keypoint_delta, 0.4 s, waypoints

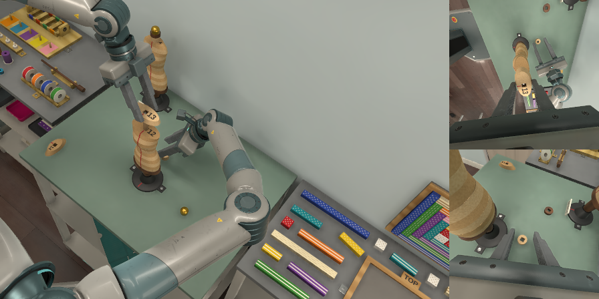R -48 1142 803, -57 80 21, 34 0 94, 48. L -95 862 714, 30 93 -22, 59 0 80, 42. Base. Camera 1199, 10 81 58, 99 -13 0

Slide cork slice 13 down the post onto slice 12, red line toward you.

R500500500 L499551500498500497504500504 B500500500
